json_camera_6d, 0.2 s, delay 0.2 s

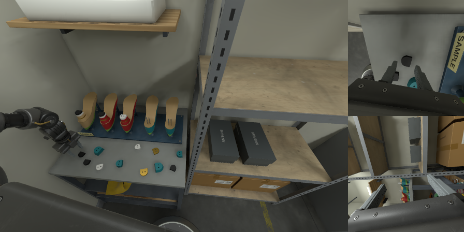R 215 609 493, 14 -79 60, 14 62 78, 110. L -562 201 769, 0 69 73, 32 -69 65, 46. Base. Camera 751, 0 -69 -73
{"right": {"position": [0.215, 0.609, 0.493], "rotation": [0.981, 0.027, -0.194, 0.137, 0.615, 0.776], "gripper": 0.110}, "left": {"position": [-0.562, 0.201, 0.769], "rotation": [-0.947, -0.235, 0.219, 0.321, -0.688, 0.650], "gripper": 0.046}, "base": [0.000, 0.000, 0.000]}

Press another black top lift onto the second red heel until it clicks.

{"right": {"position": [0.215, 0.609, 0.493], "rotation": [0.981, 0.027, -0.194, 0.136, 0.616, 0.776], "gripper": 0.110}, "left": {"position": [-0.561, 0.224, 0.793], "rotation": [-0.944, -0.241, 0.225, 0.330, -0.686, 0.648], "gripper": 0.046}, "base": [0.000, 0.000, 0.000]}
